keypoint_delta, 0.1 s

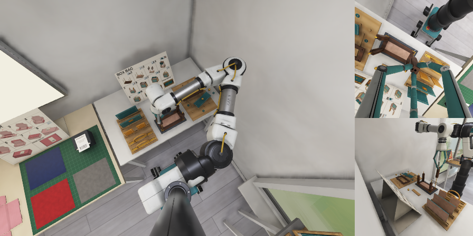R -113 905 348, -4 100 -3, -86 -5 -51, 16, tips 0 -10 199, 14 8 200, -14 8 200. Base. Camera 1156, 0 93 36, 100 0 0

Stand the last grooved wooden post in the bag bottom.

R501508499487499494512501509t500505499i490496497m510496497 B500500500
